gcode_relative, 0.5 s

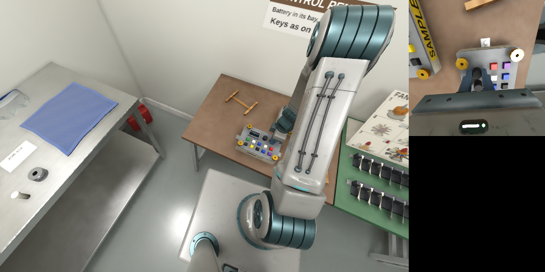R 442 -24 62, 0 0 -100, -99 12 0, 21. Base. Camera -17 172 786, 45 16 -88, 33 -94 0

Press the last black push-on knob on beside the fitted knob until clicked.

G91 G1 X-0.4 Y-1.1 Z4.6 A0.0 B-0.2 C0.0 S0.0
